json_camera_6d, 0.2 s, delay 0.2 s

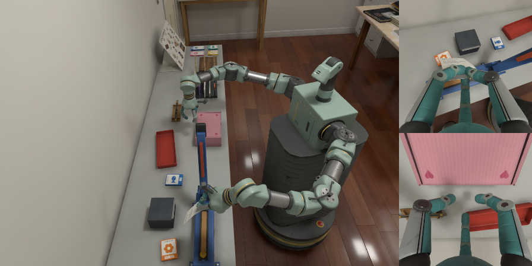R -47 -94 1606, 7 71 70, -55 61 -57, 43, tips 0 -30 147, 25 15 147, -26 15 146. L 9 273 1039, -61 34 72, -9 -93 36, 0, tips 0 5 146, 8 -3 147, -7 -5 145. Base. Camera 1175, -7 -72 -69
{"right": {"position": [-0.047, -0.094, 1.606], "rotation": [0.830, 0.344, -0.439, -0.553, 0.609, -0.568], "gripper": 0.043, "thumb": [0.000, -0.030, 0.147], "index": [0.025, 0.015, 0.147], "middle": [-0.026, 0.015, 0.146]}, "left": {"position": [0.009, 0.273, 1.039], "rotation": [-0.789, -0.156, -0.594, -0.091, -0.927, 0.365], "gripper": 0.000, "thumb": [0.000, 0.005, 0.146], "index": [0.008, -0.003, 0.147], "middle": [-0.007, -0.005, 0.145]}, "base": [0.000, 0.000, 0.000]}

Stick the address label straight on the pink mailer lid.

{"right": {"position": [-0.047, -0.093, 1.605], "rotation": [0.830, 0.344, -0.439, -0.553, 0.609, -0.569], "gripper": 0.044, "thumb": [0.000, -0.030, 0.147], "index": [0.026, 0.015, 0.147], "middle": [-0.026, 0.015, 0.147]}, "left": {"position": [0.085, 0.225, 1.011], "rotation": [-0.831, -0.183, -0.525, -0.049, -0.916, 0.398], "gripper": 0.000, "thumb": [0.000, -0.001, 0.143], "index": [-0.002, 0.001, 0.140], "middle": [0.000, 0.000, 0.141]}, "base": [0.000, 0.000, 0.000]}
